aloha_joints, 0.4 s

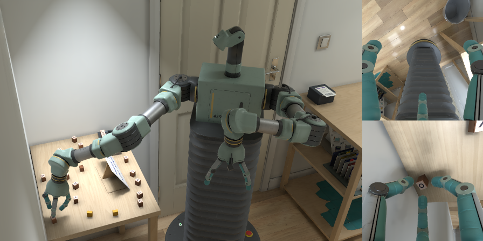R joints 85 20 117 63 74 64 3, 474 -660 58, 15 -17 -97, 31 94 -12, 37, tips 0 -26 147, 23 13 147, -23 14 147. L joints 103 14 -81 89 -123 128 -29, 487 22 358, 0 0 -100, 50 -87 0, 142, tips 0 82 147, 71 -41 147, -71 -41 147. Torso joints 418. Base. Camera 1648 -18 1361, -82 -10 -56, -14 99 4
[1.803, 0.252, -1.409, 1.547, -2.149, 2.241, -0.511, 1.00, 0.000, 0.082, 0.147, 0.071, -0.041, 0.147, -0.071, -0.041, 0.147, 1.488, 0.356, 2.034, 1.097, 1.290, 1.126, 0.048, 0.26, 0.000, -0.026, 0.147, 0.023, 0.013, 0.147, -0.023, 0.014, 0.147, 0.418, 0.000, 0.000, 0.000]

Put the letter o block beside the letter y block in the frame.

[1.802, 0.253, -1.409, 1.549, -2.149, 2.241, -0.510, 1.00, 0.000, 0.082, 0.147, 0.071, -0.041, 0.147, -0.071, -0.041, 0.147, 1.473, 0.351, 2.041, 1.061, 1.300, 1.104, 0.095, 0.26, 0.000, -0.026, 0.147, 0.023, 0.013, 0.147, -0.023, 0.014, 0.147, 0.418, 0.000, 0.000, 0.000]
